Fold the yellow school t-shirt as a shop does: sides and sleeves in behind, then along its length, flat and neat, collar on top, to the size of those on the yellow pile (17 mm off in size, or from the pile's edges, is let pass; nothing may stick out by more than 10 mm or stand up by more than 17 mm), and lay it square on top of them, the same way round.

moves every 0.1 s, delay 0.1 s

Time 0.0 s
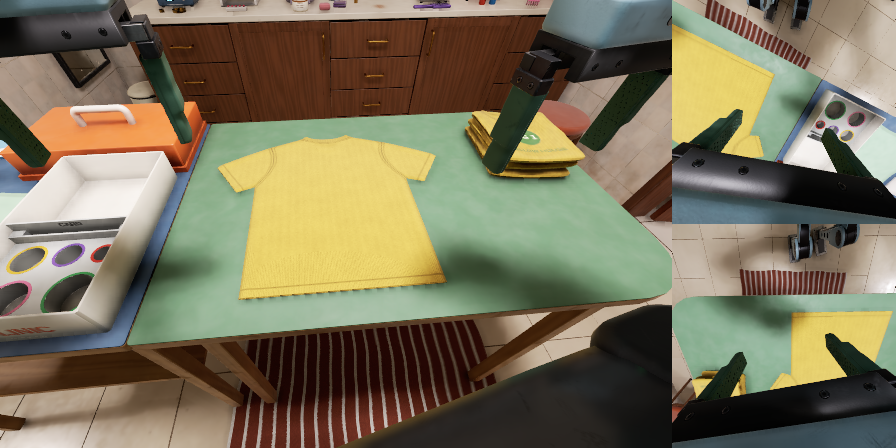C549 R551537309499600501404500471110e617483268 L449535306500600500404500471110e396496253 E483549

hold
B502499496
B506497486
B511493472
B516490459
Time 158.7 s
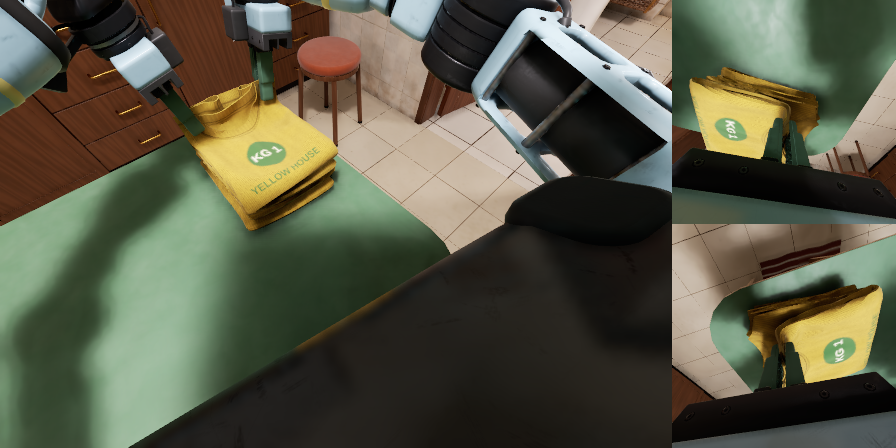C558 R468570362491597478562488422006e536532331 L446571341523597504438512578006e416532265 E470558

R497507505499501499500 L496507504499500499500
R497506504499501499500 L497506504499500498500
L499504502499500499500
hold
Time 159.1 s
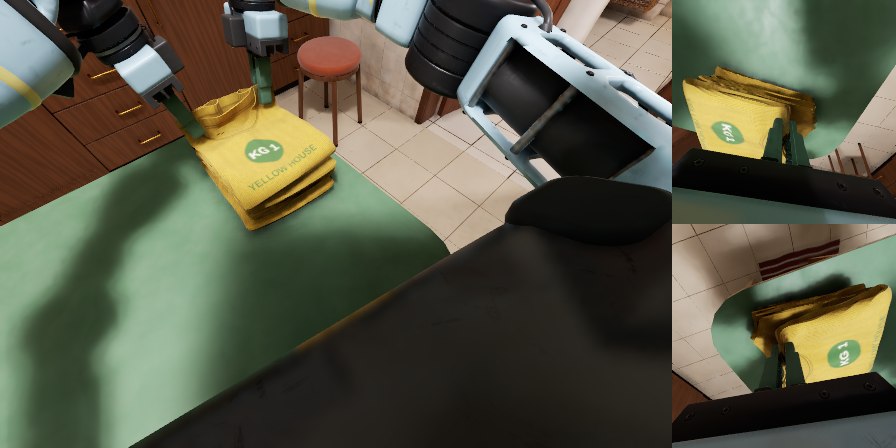C558 R467573363492597477561486422006e532532330 L445574343525597502438514578006e418533266 E470558

hold
hold
R501497498 L501496498
R503493496501500501500 L503493496501500501500
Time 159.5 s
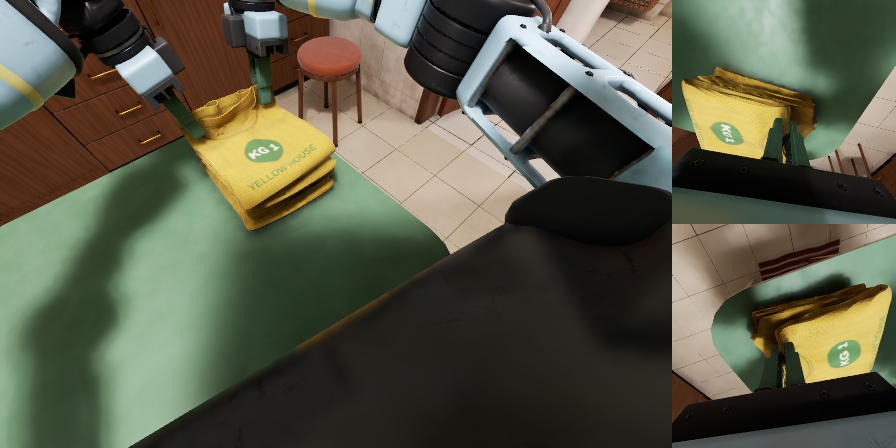C558 R467572363492597477561487422006e533532330 L445573342525597502438514578006e418533266 E470558

R504490495 L504491495502500501500e489494494
R505490494502500501500e513495505 L505490494502500501500
R505490493502499502500e517493505 L505489494501500501500
R506488493502500502500 L505488493502500502500
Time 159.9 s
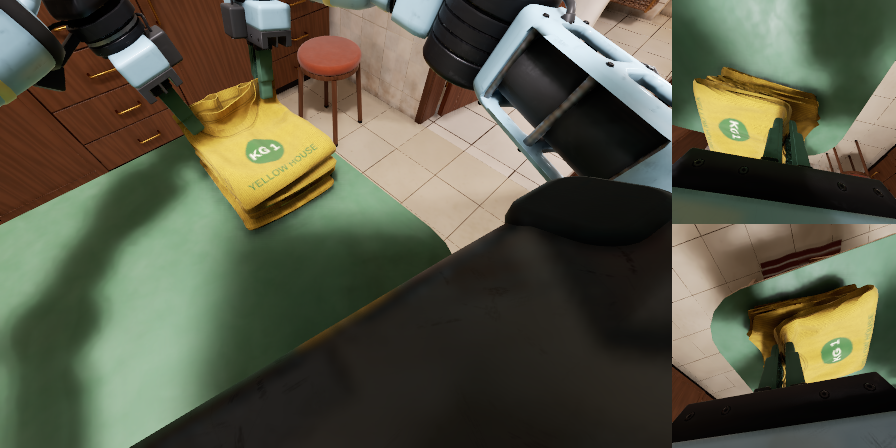C558 R469567360490597480562491422006e540529332 L447568340523597506438510578006e414530264 E470558

R507488493501500501500 L506489492
R506487492501500502500 L506487492502500501500
R507487491501500501500 L507487491
R508486490501500501500 L508486491501500501500
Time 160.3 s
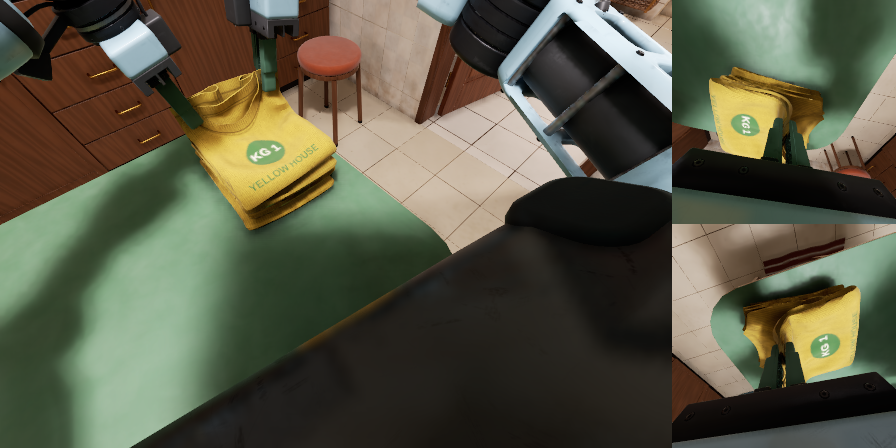C558 R472561357487598483562494422006e546528334 L450562336520598508438506578006e410528262 E470558

R508486489501500501500 L508486490501501501500
R509486490502500501500 L508486489501501501500
R509485489502500501500 L509486489501500501500
R509485488501500501500 L509485489502500502500
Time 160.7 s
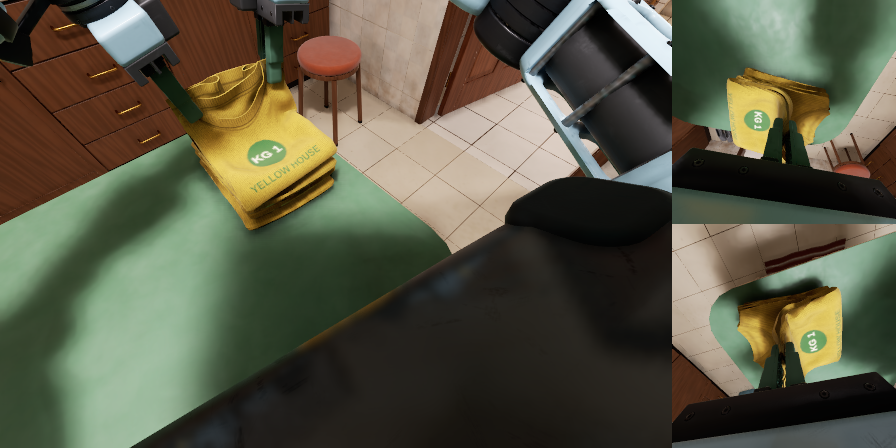C558 R476555352485598486562498422006e553526334 L453556331519598510438503578006e409525260 E470558

R510485488501501501500 L509485489
R510485487501502501500 L509484488501502501500
R511485487501502501500 L510484488501503501500
R511485487501503501500 L510484488501503501500
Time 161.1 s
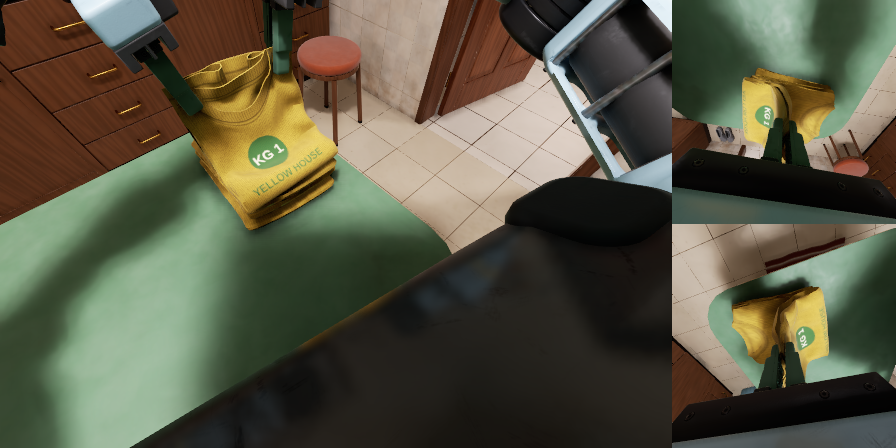C558 R481548346483598488560501420006e559524334 L457549326517598513440500580006e408522259 E470558

R511485487501503501500 L510484488501503501500
R511486486501502501500e513493499 L510484488502503501500
R510486486501502501500e514490498 L510485487502502501500
R510486486501502501500e513492498 L510486487501502501500
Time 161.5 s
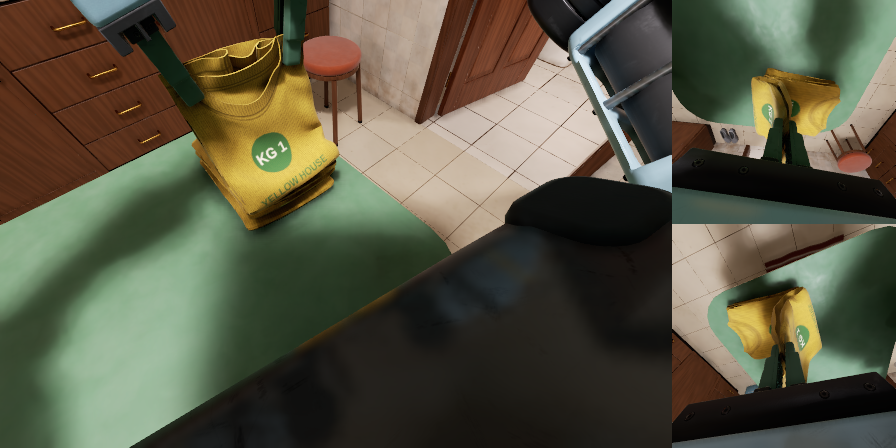C558 R485542340481598491557504418006e565521334 L462543321515598515443497582006e407518258 E470558

R510486486 L509486486501501501500
R510484487501500501500e510489497 L509485486
R510485486e513484496 L509486486501500501500e500489496
R510488485e512488496 L510488486e501488497
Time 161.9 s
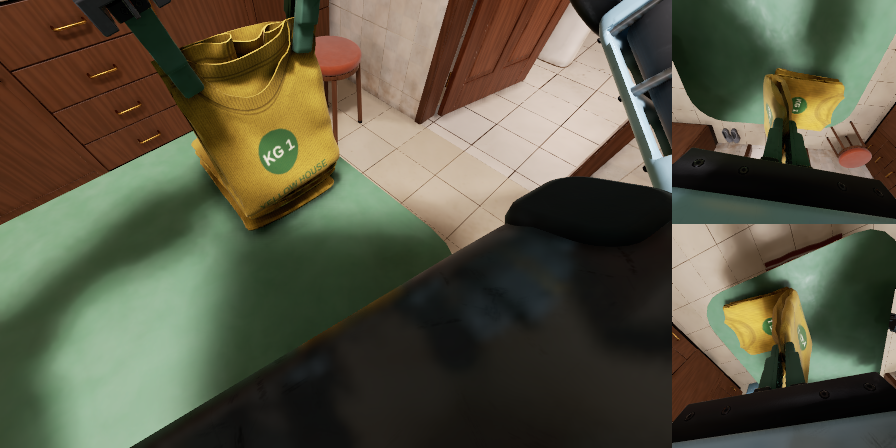C558 R490535334480598493556506418006e570516333 L466536314514598516444494582006e407514257 E470558

R509491486501500501500 L510492487
R509495488 L510496488501500500500
R511498487 L511499487
R512501486501500500500 L512501486501500501500
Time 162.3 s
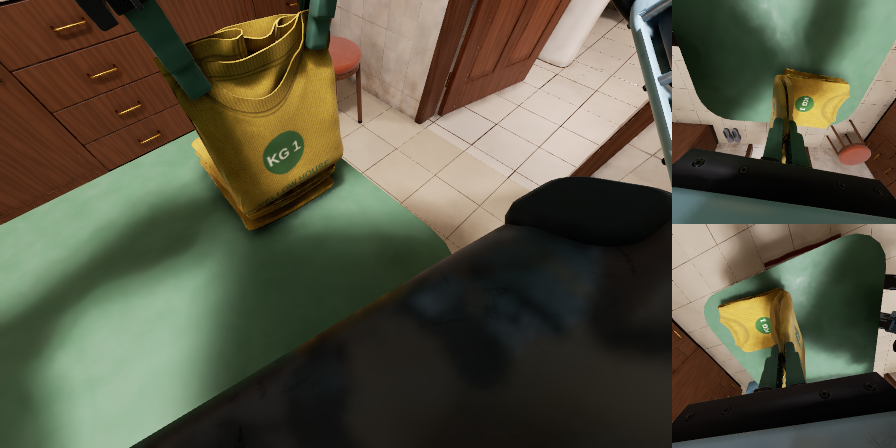C558 R494533328479598494556507418006e575515332 L470534309514597518443493582006e407512256 E470558

R511501488 L511502488
R509502489 L509502491
R507504492500500501500 L506504493
R505506494 L505506494
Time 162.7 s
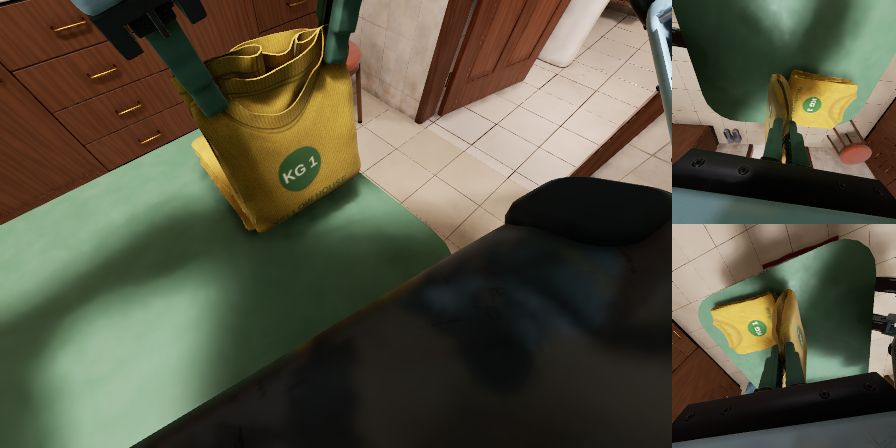C558 R498534323478597495556509418006e579516331 L474535304513597518443492582006e407512256 E470558

R504508496 L504508496
R502510497 L502510497
R501507499
L500502500
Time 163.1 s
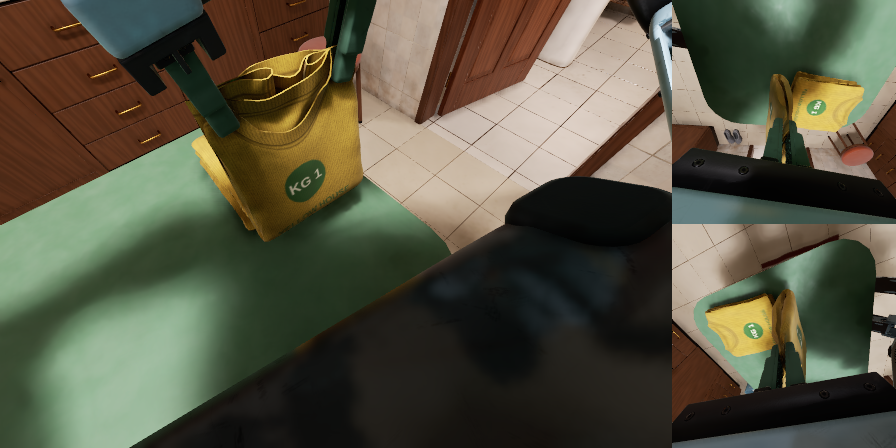C558 R499538322478597495556509418006e581518331 L475538303513597518443492582006e407514256 E470558

hold
L501500500501501501500
L500500499
L500500499500500500500
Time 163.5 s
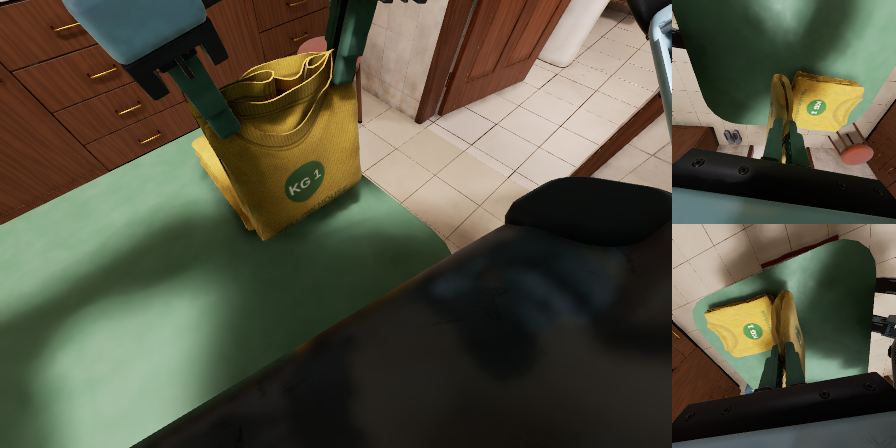C558 R499538322478597495556509418006e581518331 L475538303512597519444491582006e407514256 E470558

hold
hold
hold
hold
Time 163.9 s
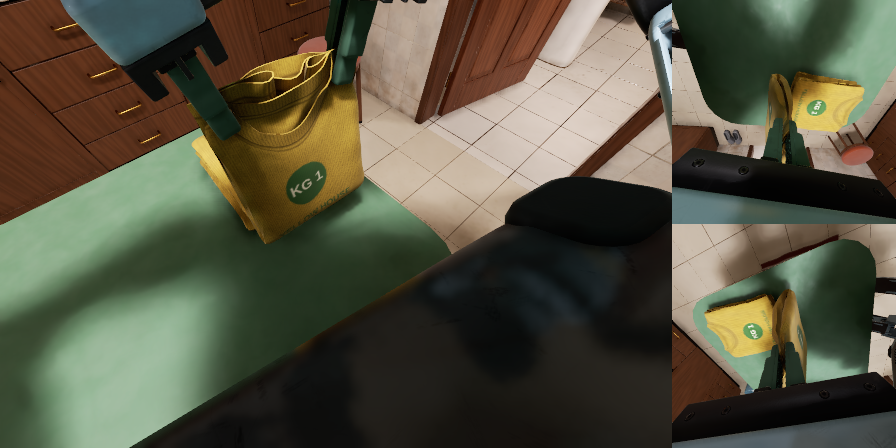C558 R499538322478597495556509418006e581518331 L475538303512597519444492582006e407514256 E470558

hold
hold
R498500503 L497500503
R495500505 L495500506
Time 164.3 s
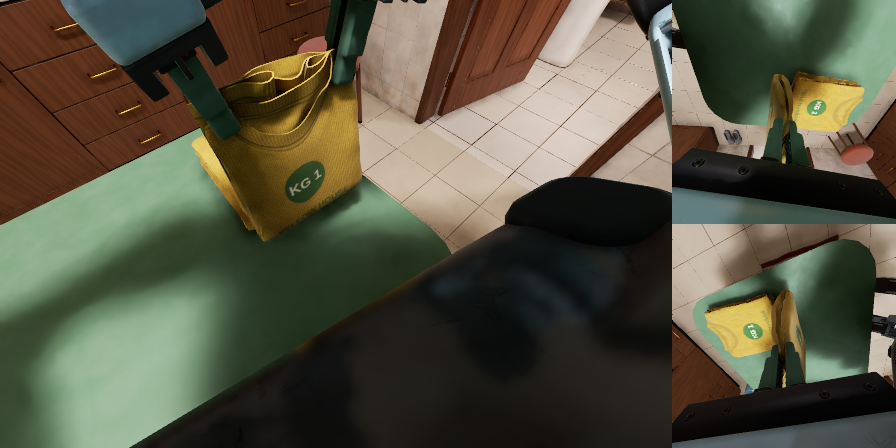C558 R499537322478597495556509418006e581518331 L475538303512597519444491582006e406514256 E470558

R494501507 L494501507
R493501508 L493501507
R493501508499500499500e493498501 L493501508
R493501508e495496500 L493501508499500499500
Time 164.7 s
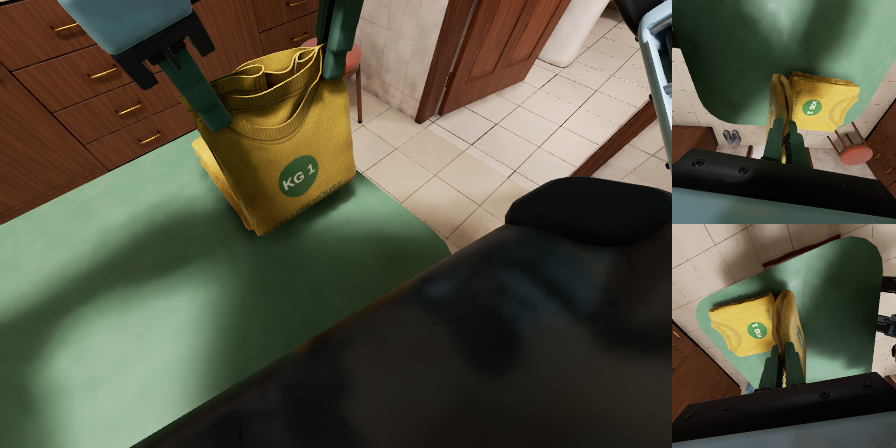C558 R496538326479598494557508418006e578518332 L472539306513597518444492582006e406515256 E470558

R492501508e494499501 L492501509
R492502509 L492502509
R492502510 L492503510
R492504510499501499500 L492503510
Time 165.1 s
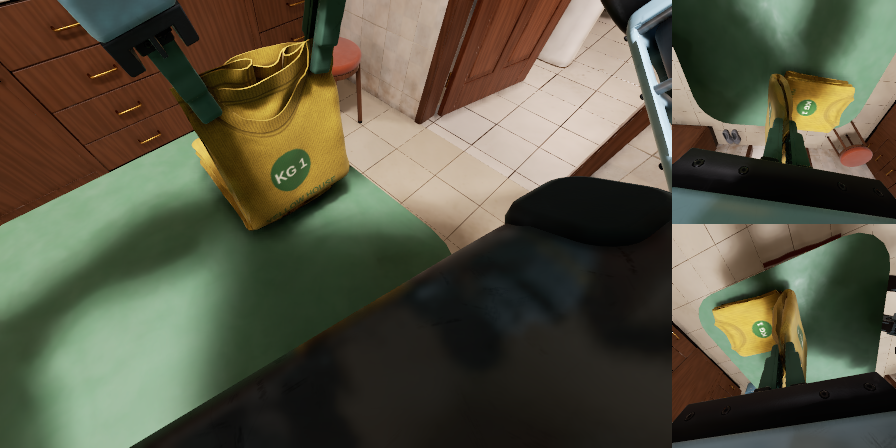C558 R493539330479598494557507418006e575518332 L469540310513598517444493582006e406516256 E470558

R492505510 L492504510499500499500
R492506511 L492506511
R492507512500500500500 L492508512
R492509512499500500500 L492509512499500500500e500501500
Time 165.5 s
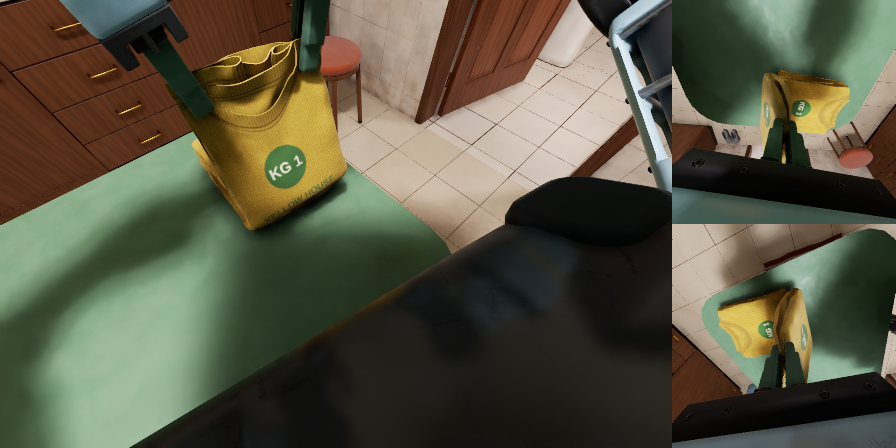C558 R489541335480598493556506417006e571519333 L465542315514598516444495582006e406518257 E470558

R492510512499500499500 L492510512e500502500
R493510512499500499500e493502501 L492509512499500499500
R492510511 L492510511
R492510511499500499500 L492510511499500499500
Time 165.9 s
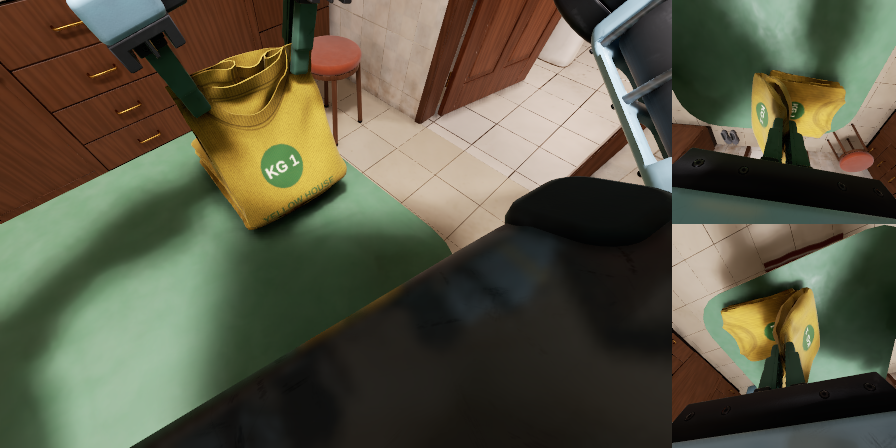C558 R486546340481598491556504418006e567520334 L462547321515598514443497582006e406519258 E470558

R492511512 L492511512
R492510512499500499500 L492511512499500499500
R492511511498501499500 L492511511499500499500
R492512511 L492511511499500499500
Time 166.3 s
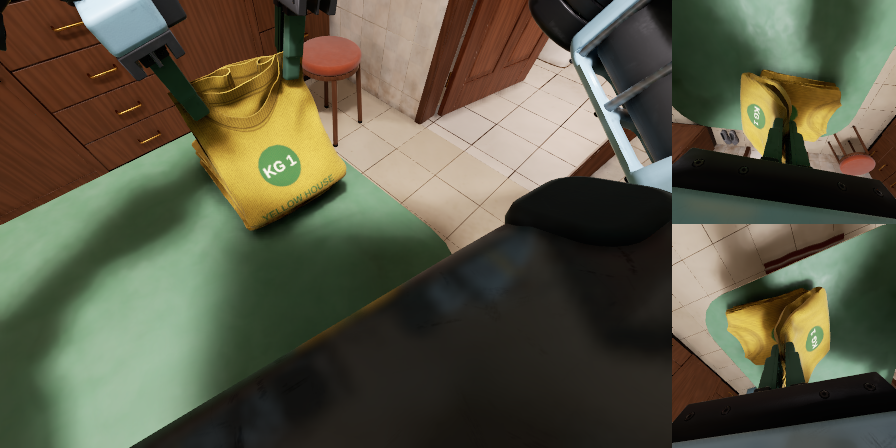C558 R482551345483598489556500417006e562523334 L458552326517598512443499582006e407522259 E470558

R492512511499500499500 L492512511499500499500
R492511511499500499500 L492512511498500499500
R492511511499500499500 L493511510498500499500
R493512510499500499500 L493512510499500499500
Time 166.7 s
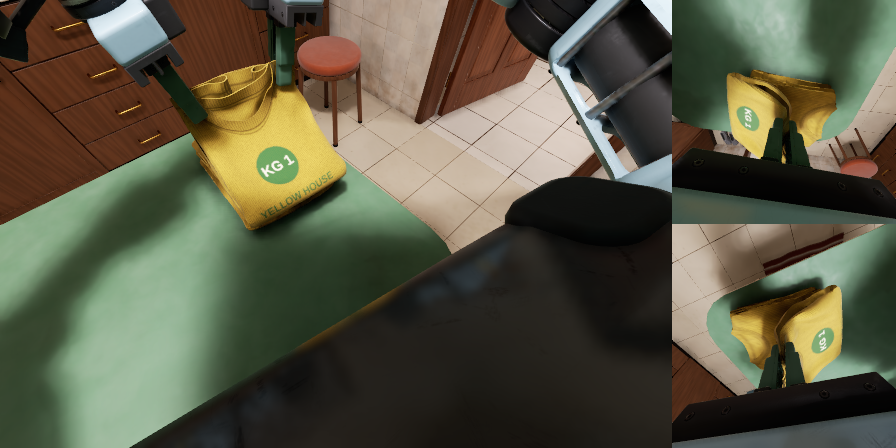C558 R479556350484598487556498418006e558525335 L455557331519598510443503582006e409525260 E470558

R493512509498500499500 L493512510499500499500
R493511510 L493511510499500499500
R494511510499500499500 L494511509499500499500
R494511509499500499500 L494511509498500499500
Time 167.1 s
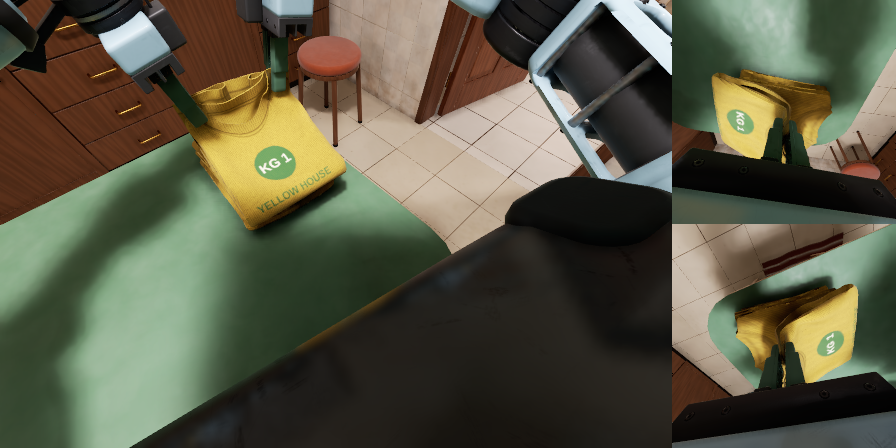C558 R476561354486598484557495418006e553527334 L452562335520598508443505582006e411528262 E470558

R494510508499500499500 L494510509
R495510508498501499500 L494510508499500499500
R495510507498501499500 L495510507498500499500
R495510506498500499500 L495510506498500498500
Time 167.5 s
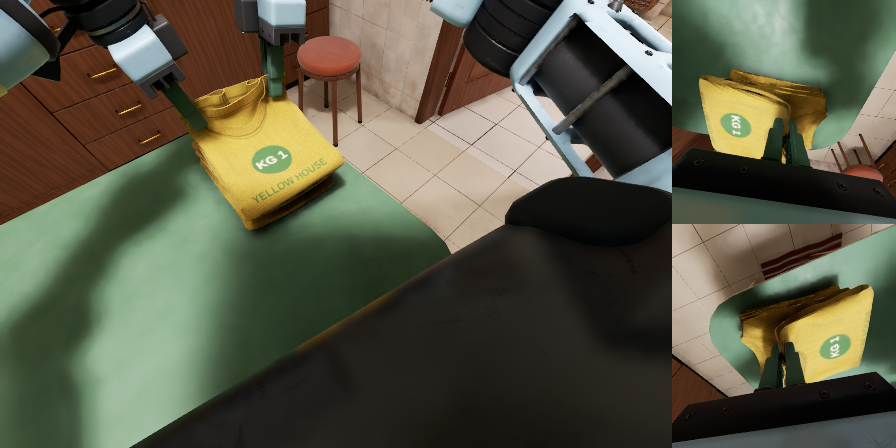C558 R473566358487597482556492418006e548529334 L449567339522598505443508582006e414530264 E470558

R496509506498500499500e488499499 L496509506498500498500
R496509506499500498500 L496509506
R496507506499500499500 L496508505498500499500
R496507505498500499500 L496507505
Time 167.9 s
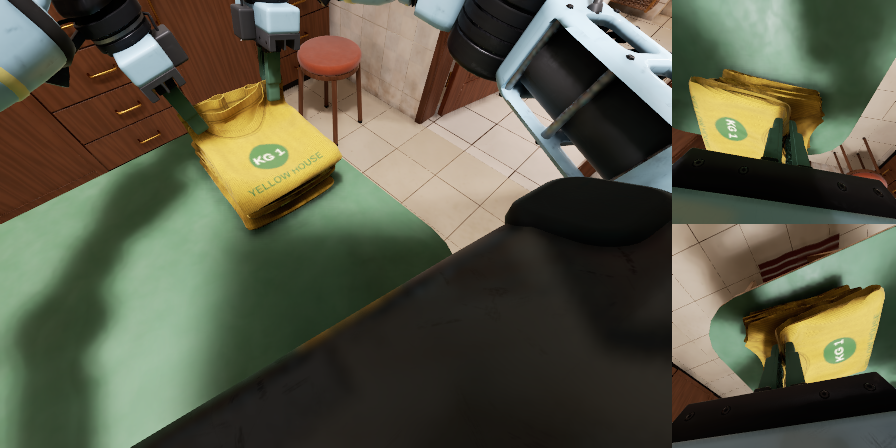C558 R471569360489597479556489418006e543529333 L447570341524597502444512582006e418531266 E470558

R497507505 L497507505499500499500
R497507503499500499500 L497506504499500499500
R499504502 L499503502
L500501500
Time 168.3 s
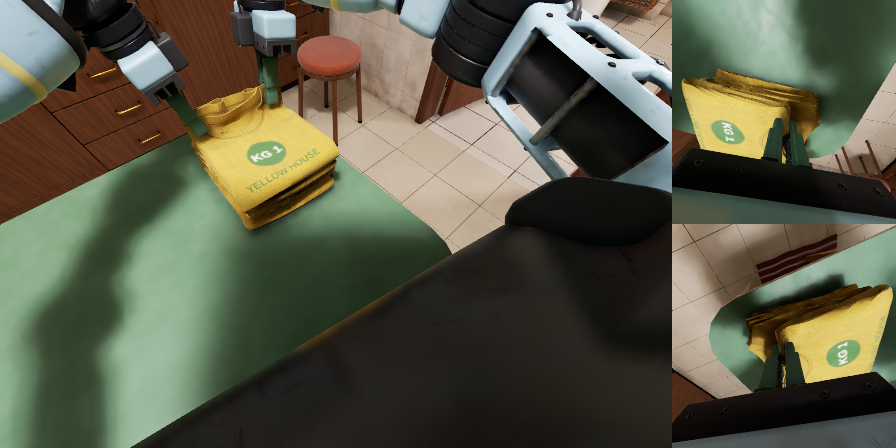C558 R470572362490597477556486418006e539530332 L446573343525597501444514581006e420532267 E470558

hold
hold
hold
R498500502501500500508 L499500502500500501510
R497500503502500501518 L497500504501500501518
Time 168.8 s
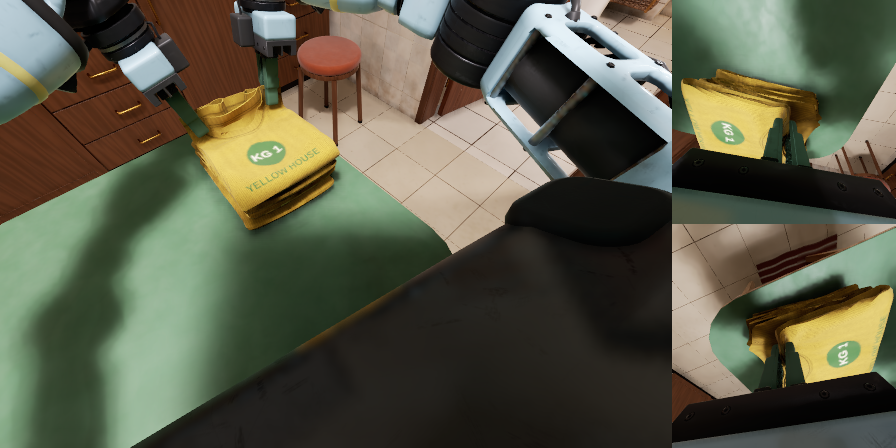C558 R470572362490597477556487418006e539530332 L446573343525597501444514581008e421532267 E470558

R497500504502500502500 L497500504503501502500
R497500505503500503500 L497500504504500503500
R495500506504500503500 L495500506504500503500
R494501507505500503500 L494500508505500503500
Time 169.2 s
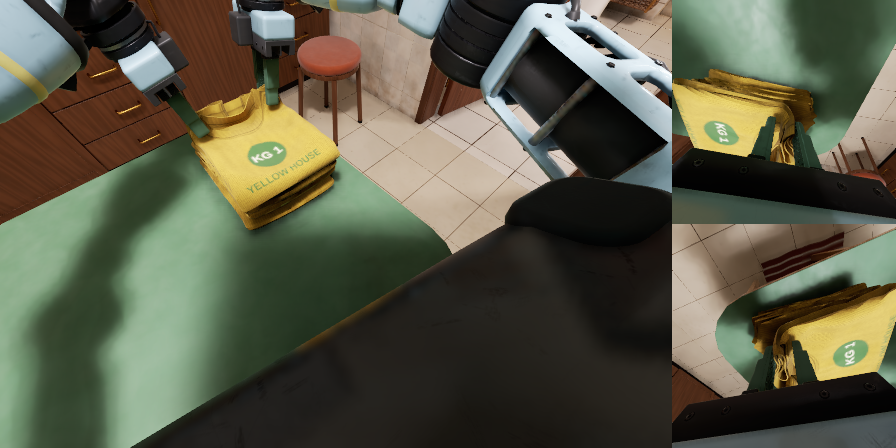C558 R469572364487597482556492418024e540530332 L445573345521598505443508582024e420532267 E470558

R493501508506500504500 L494501509506500504500
R493501509506500504503 L493501508506500504500
R493501509506500504500 L493501509506500504500e496497498
R492501509506500504497 L492501510505500504500e499496498
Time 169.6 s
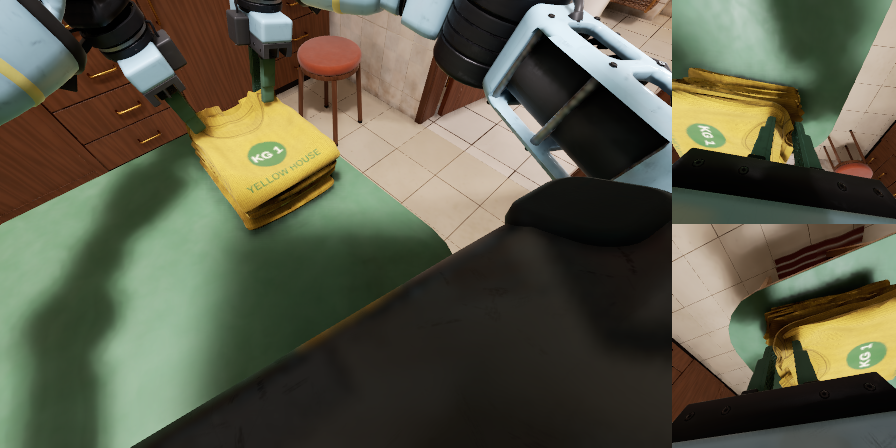C558 R466572368482598490557502418027e541531333 L442573348516598514443498582024e418531266 E470558

R493501510506500504500 L492501510505500504500
R493501510505500504500 L493501509506500504500
R494498509505500504500 L493498508506500504500
R494496507505500504500 L494496507505500504500
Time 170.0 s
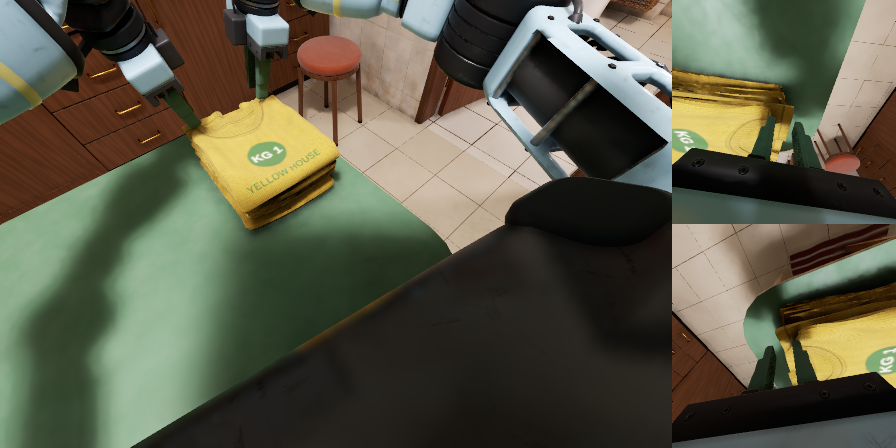C558 R463572372476597498556512418024e541531333 L439573353510597522444487582024e417531265 E470558

R495491506505500504500 L496490506505500503500
R498484504504500503506 L498483504504500502506
R500474499 L500474500502500501500
R502469496501500500500e503482498 L503470496
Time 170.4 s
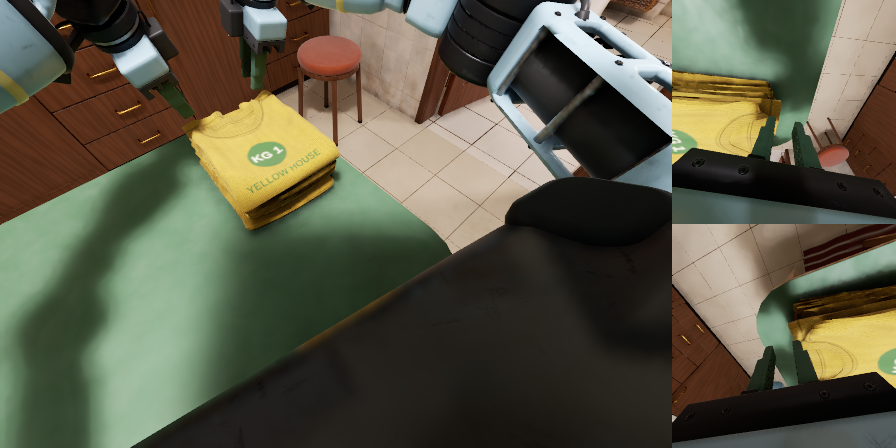C558 R461567374471596504556520419030e542528333 L437568355506596528445480581030e417527265 E470558

R502479497 L503480496
L501493499
L500501501500500500500
hold
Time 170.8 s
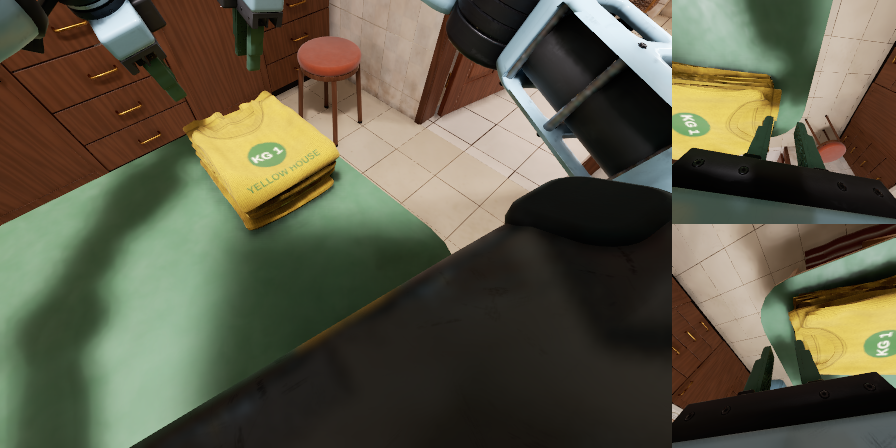C558 R462560373472596505556521419030e542525333 L438561354506596528445480581030e417525265 E470558

hold
hold
hold
R506503495498500498496 L503503493498500499496
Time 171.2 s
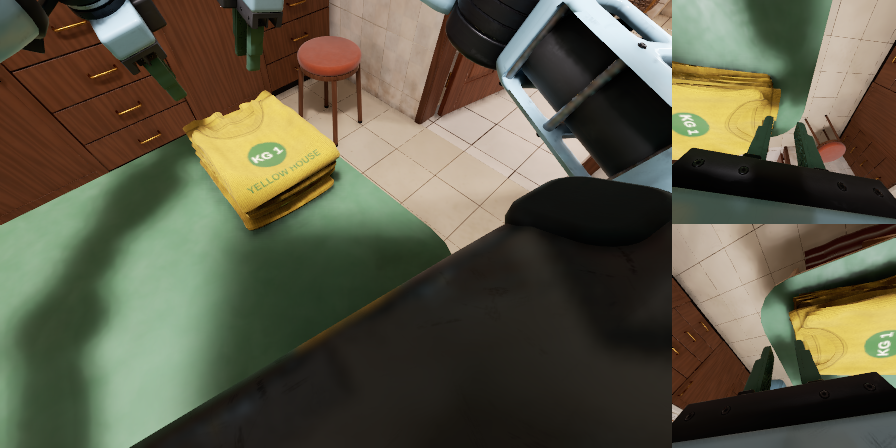C558 R462560373472596505556521419030e542525333 L438561354506596529445479581030e417525265 E470558

R512506489496500496500 L507506486495499498500
R516509486495500495495 L510509482493499497495
R517512485494499494500 L512512481492499497500
R515516486494499493495 L512516483491498497495
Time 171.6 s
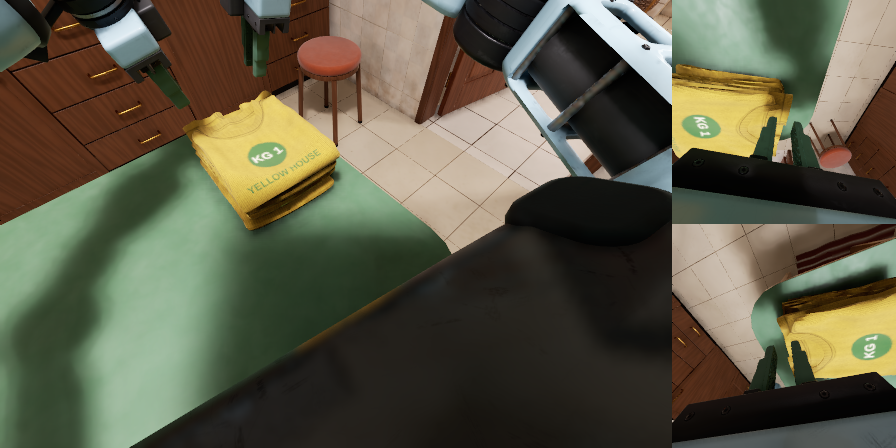C558 R468564367478598498557511419021e547527334 L442565347509598520443489581021e414527264 E470558

R513517487495499493500 L511518486492498497500
R510517489496498495500 L509518490494499497500e500508501
R506516493497498496500 L507516493495499498500e501504501
R503513496 L504513496e500504500
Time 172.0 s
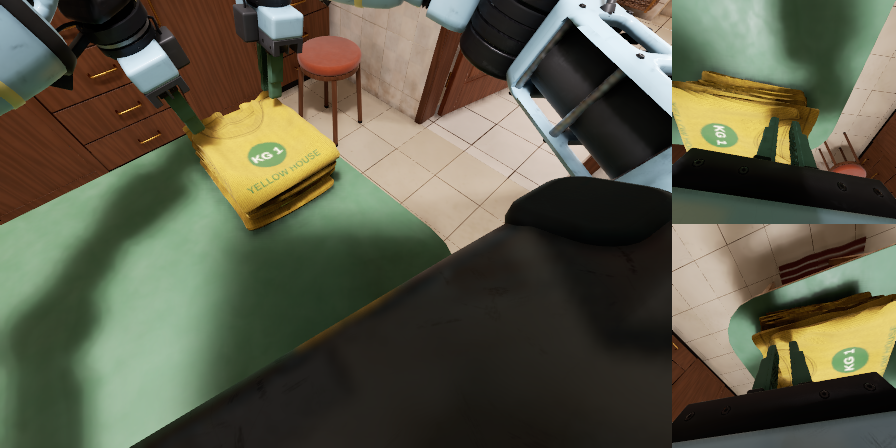C558 R472571363486599492559502419016e548531334 L446572342512599511441499581016e414531264 E470558

R501510499499500499500 L501510499e500506501
R500507500500500500497 L500506500500500500497
R500506500500500500500 L500505500
R499502501 L499502501
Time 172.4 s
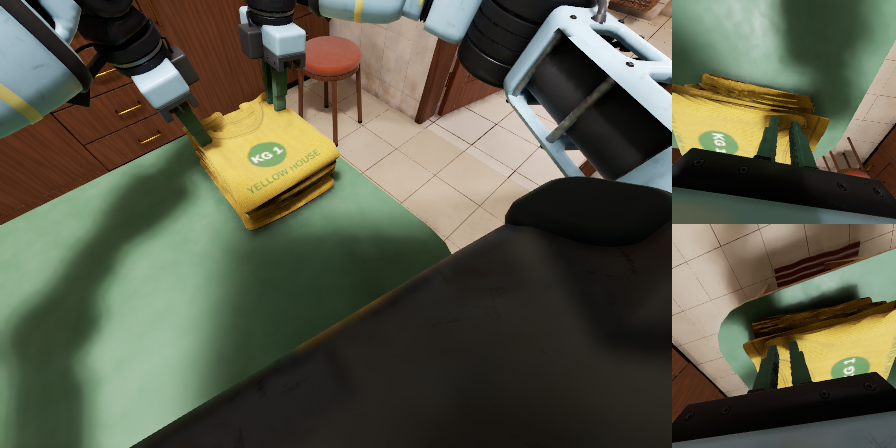C558 R472575362487599491560500420013e548532334 L446576341513599509441500580013e414533264 E470558

R498500503 L498501502
R498500503 L498500503
R498500502 L498500503
hold
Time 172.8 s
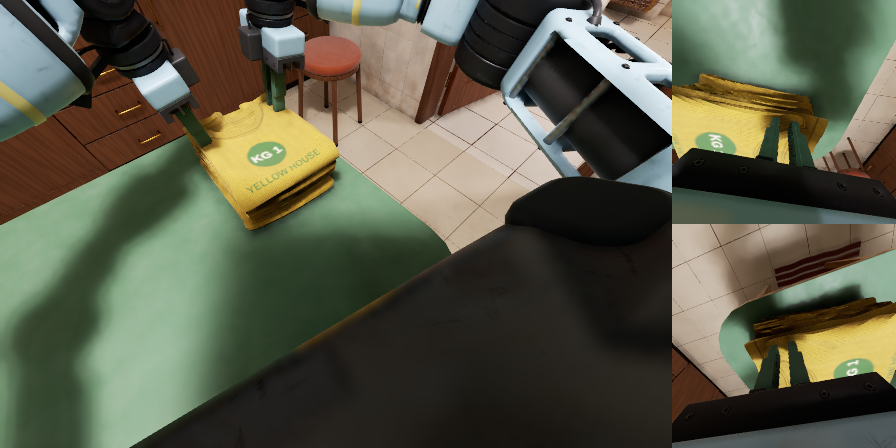C558 R472575364488599491559500420013e547532334 L446576342513599509441500580013e415533265 E470558

hold
hold
R500502501 L499502500
R500504501 L499504500
R499503501 L499503501
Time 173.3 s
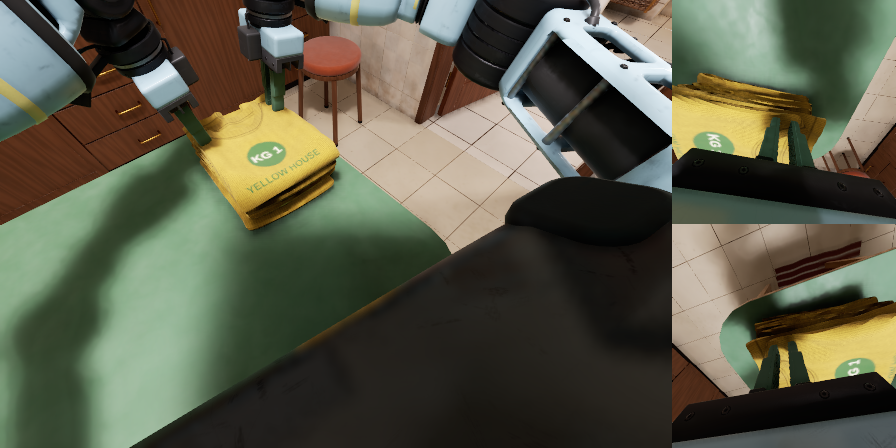C558 R472575364487599491559500420013e547532334 L445577343513599509441500580013e415533265 E470558

R498501501 L499501502
R498500502 L499500502
R499500502 L498500502
R499500502
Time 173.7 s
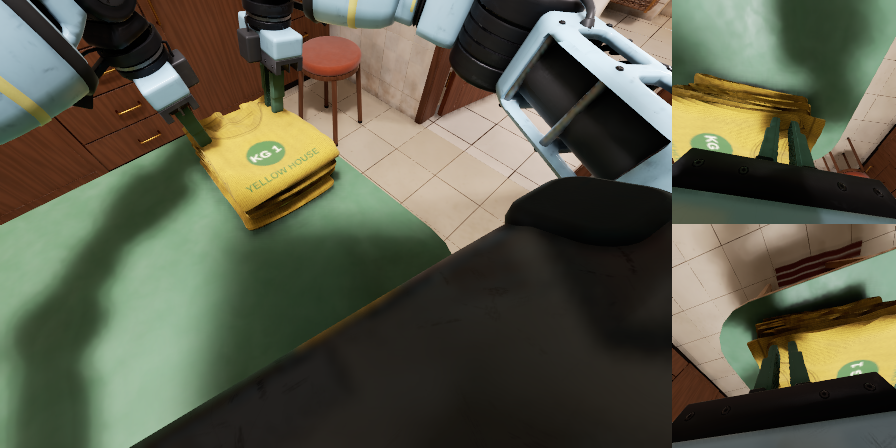C558 R471576364487599491560500420013e546533334 L445577343513599509441500580013e416533265 E470558

hold
hold
hold
R500500500504500503500e511497502 L500500501504500503500
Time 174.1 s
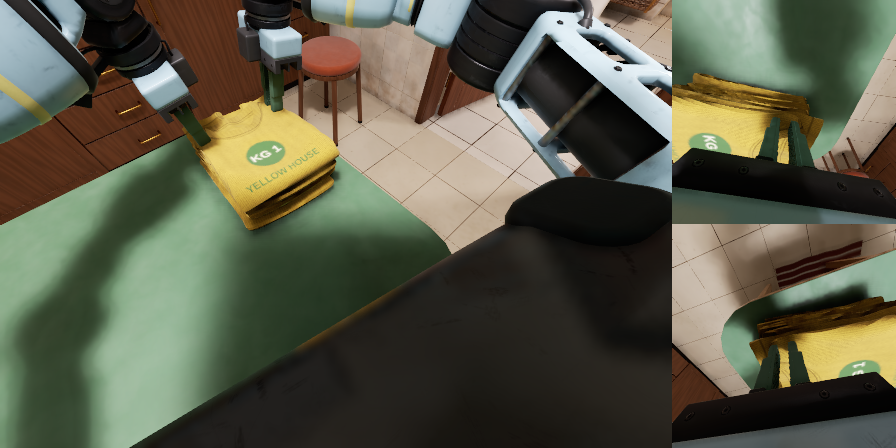C558 R471576365487599491560500420013e545533334 L445577343513599509441500580013e416533265 E470558

R499501500507500506500 L499501501508500506500
R500501501508500506500 L499501501508500506500
R499501502507500505500 L498501502507500505500
R498500503505500504500 L498500503505500504500
